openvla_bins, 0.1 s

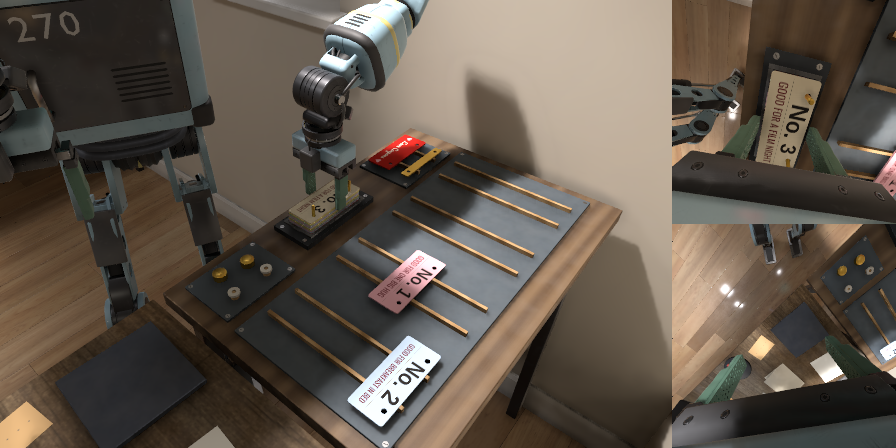R -352 -7 596, 2 77 64, 95 -22 24, 110. L -20 -55 972, 2 77 64, 75 41 -52, 65. Base. Camera 627, -2 -77 -64

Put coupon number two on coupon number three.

128 128 128 128 128 128 255 129 124 123 128 128 128 151 128 128 128
